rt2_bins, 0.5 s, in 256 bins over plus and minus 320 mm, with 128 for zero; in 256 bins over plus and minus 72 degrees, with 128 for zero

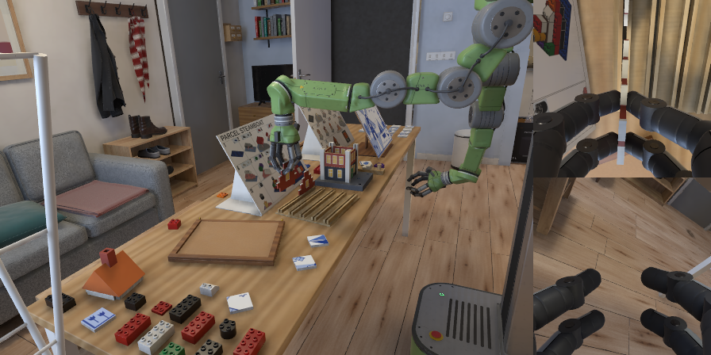R 322 -363 636, 88 -22 -42, 5 -84 55, 29, tips 18 -23 147, 18 22 147, -18 22 147, -18 -22 147. L 635 302 904, 0 0 -100, -99 11 0, 0, tips 18 8 146, 18 -7 147, -18 -8 146, -18 7 146. Base. Camera 130 1302 1278, 47 -81 -34, -87 -48 -7

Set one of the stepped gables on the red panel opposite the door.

0 128 128 128 128 128 128 195 128 128 128 128 128 128 128 128 128 128 128 128 125 88 163 128 128 131 255 128 128 128 128 128 128 128 128 128 128 128 128 128 128 128
